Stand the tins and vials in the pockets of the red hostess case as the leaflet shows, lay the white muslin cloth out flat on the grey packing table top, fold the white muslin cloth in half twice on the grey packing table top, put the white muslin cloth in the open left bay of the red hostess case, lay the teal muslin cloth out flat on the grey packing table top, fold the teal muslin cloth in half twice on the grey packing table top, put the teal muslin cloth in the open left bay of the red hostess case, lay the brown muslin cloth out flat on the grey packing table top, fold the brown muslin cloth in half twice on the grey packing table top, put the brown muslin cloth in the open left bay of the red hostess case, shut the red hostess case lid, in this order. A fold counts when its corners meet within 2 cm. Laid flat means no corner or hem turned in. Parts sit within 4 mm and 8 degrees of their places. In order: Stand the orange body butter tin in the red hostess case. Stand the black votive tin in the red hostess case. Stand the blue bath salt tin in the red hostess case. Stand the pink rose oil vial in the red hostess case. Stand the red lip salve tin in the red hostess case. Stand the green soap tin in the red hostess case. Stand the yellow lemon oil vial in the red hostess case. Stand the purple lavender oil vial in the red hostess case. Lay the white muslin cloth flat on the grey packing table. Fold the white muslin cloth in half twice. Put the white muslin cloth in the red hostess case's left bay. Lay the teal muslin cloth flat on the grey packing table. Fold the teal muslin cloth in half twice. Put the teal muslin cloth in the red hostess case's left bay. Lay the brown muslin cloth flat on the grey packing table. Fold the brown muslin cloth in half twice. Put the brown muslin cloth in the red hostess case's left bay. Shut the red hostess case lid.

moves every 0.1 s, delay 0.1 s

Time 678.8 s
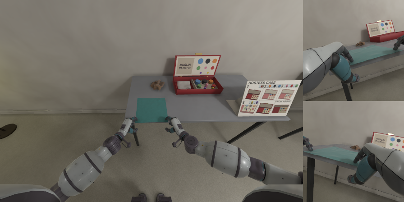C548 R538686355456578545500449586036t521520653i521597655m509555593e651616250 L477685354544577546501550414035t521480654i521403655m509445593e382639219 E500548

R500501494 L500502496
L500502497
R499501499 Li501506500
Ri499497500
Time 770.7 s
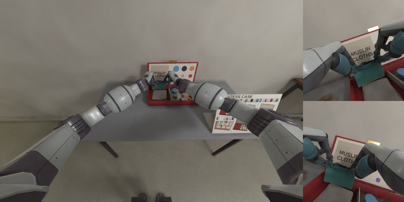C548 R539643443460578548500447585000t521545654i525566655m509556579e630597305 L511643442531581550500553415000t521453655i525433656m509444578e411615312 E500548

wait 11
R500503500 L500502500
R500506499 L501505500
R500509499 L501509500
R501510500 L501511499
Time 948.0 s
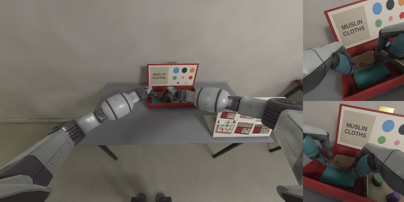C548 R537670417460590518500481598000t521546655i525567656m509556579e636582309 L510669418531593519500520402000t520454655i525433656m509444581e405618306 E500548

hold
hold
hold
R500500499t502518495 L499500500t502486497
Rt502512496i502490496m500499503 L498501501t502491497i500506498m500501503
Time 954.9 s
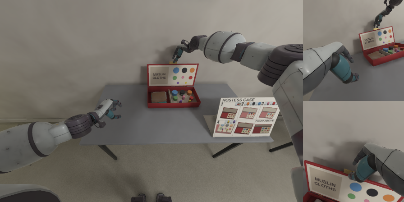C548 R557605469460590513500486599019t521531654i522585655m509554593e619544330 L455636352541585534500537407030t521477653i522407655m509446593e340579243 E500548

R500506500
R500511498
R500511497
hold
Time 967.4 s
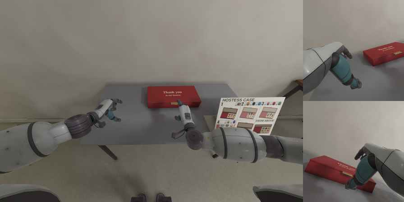C548 R553646362489569572508429570068t521498653i521618654m509554593e660588272 L455635352541584534500538407068t521502653i521382655m509446593e340579243 E500548

R496469481491496503500e514475490
R496472482490497503500e512476491
R496477486493498502500
R497486490496499501500
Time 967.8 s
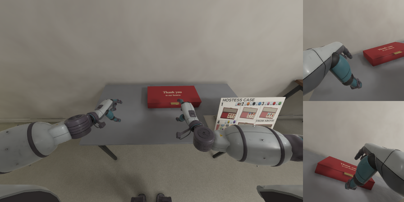C548 R550634352482577561507439579068t521498653i521618654m509554593e665578268 L455635352541584534500538407068t521502653i521382655m509446593e340579243 E500548

R498494493
R499496497499500500500
R500498499
R500499500499500500500
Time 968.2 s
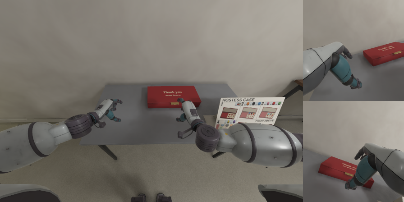C548 R549630349481580558507443582068t521498653i521618654m509554593e666576267 L455636352541585534500537407068t521502653i521382655m509446593e340579243 E500548

hold
hold
hold
R500500500
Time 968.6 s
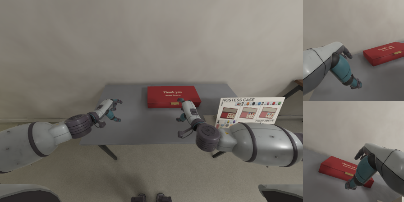C548 R549630349481580557507443582068t521498653i521618654m509554593e666576267 L455636352541585534500538407068t521502653i521382655m509446593e340579243 E500548

hold
hold
hold
hold
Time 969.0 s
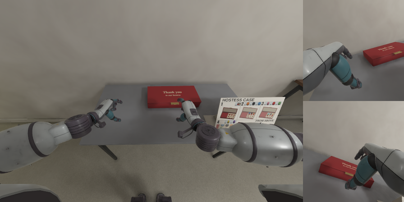C548 R549630349481580557507443582068t521498653i521618654m509554593e666576267 L455636352541585534500537407068t521502653i521382655m509446593e340579243 E500548

hold
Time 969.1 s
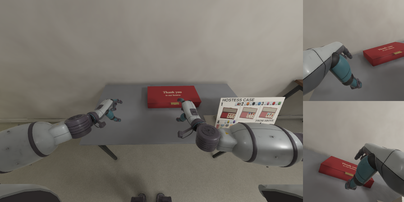C548 R549630349481580557507443582068t521498653i521618654m509554593e666576267 L455636352541585534500538407068t521502653i521382655m509446593e340579243 E500548

hold
hold
hold
hold
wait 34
done
